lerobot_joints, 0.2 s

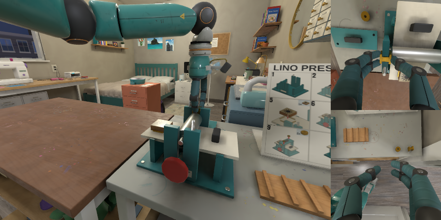R joints 63 74 -35 134 -102 87 -43, 418 -206 217, 38 16 -91, 39 -92 1, 22, tips 0 -20 146, 12 19 146, -12 19 147. L joints 75 63 -55 86 -96 93 -120, 533 298 138, 3 0 -100, -92 -38 -2, 19, tips 0 17 145, 12 -18 146, -12 -18 147. Torso joints 473. Base. Head 46 19. Camera 173 67 268, 66 68 -32, 72 -70 0
{"right_j1.pos": 62.9, "right_j2.pos": 74.5, "right_j3.pos": -34.6, "right_j4.pos": 133.6, "right_j5.pos": -101.8, "right_j6.pos": 87.1, "right_j7.pos": -42.6, "right_grip.pos": 18, "right_thumb_x.pos": 0.0, "right_thumb_y.pos": -20.2, "right_thumb_z.pos": 145.6, "right_index_x.pos": 11.5, "right_index_y.pos": 19.0, "right_index_z.pos": 146.1, "right_middle_x.pos": -11.5, "right_middle_y.pos": 19.2, "right_middle_z.pos": 146.8, "left_j1.pos": 75.1, "left_j2.pos": 63.0, "left_j3.pos": -55.2, "left_j4.pos": 85.8, "left_j5.pos": -96.0, "left_j6.pos": 92.6, "left_j7.pos": -120.0, "left_grip.pos": 15, "left_thumb_x.pos": 0.0, "left_thumb_y.pos": 17.4, "left_thumb_z.pos": 144.6, "left_index_x.pos": 11.5, "left_index_y.pos": -18.4, "left_index_z.pos": 146.4, "left_middle_x.pos": -11.5, "left_middle_y.pos": -18.3, "left_middle_z.pos": 146.7, "t1.pos": 473.2, "forward.pos": 0.0, "left.pos": 0.0, "turn_left.pos": 0.0, "pan.pos": 45.8, "tilt.pos": 18.7}

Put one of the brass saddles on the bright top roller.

{"right_j1.pos": 61.7, "right_j2.pos": 74.3, "right_j3.pos": -35.5, "right_j4.pos": 130.6, "right_j5.pos": -102.2, "right_j6.pos": 85.9, "right_j7.pos": -46.4, "right_grip.pos": 34, "right_thumb_x.pos": 0.0, "right_thumb_y.pos": -33.3, "right_thumb_z.pos": 145.6, "right_index_x.pos": 11.5, "right_index_y.pos": 32.2, "right_index_z.pos": 147.1, "right_middle_x.pos": -11.5, "right_middle_y.pos": 32.3, "right_middle_z.pos": 146.8, "left_j1.pos": 75.1, "left_j2.pos": 63.1, "left_j3.pos": -55.2, "left_j4.pos": 85.9, "left_j5.pos": -96.0, "left_j6.pos": 92.7, "left_j7.pos": -119.9, "left_grip.pos": 4, "left_thumb_x.pos": 0.0, "left_thumb_y.pos": 11.5, "left_thumb_z.pos": 142.1, "left_index_x.pos": 11.5, "left_index_y.pos": -13.5, "left_index_z.pos": 144.4, "left_middle_x.pos": -11.5, "left_middle_y.pos": -12.8, "left_middle_z.pos": 144.7, "t1.pos": 473.1, "forward.pos": 0.1, "left.pos": 0.1, "turn_left.pos": 0.0, "pan.pos": 45.7, "tilt.pos": 18.7}
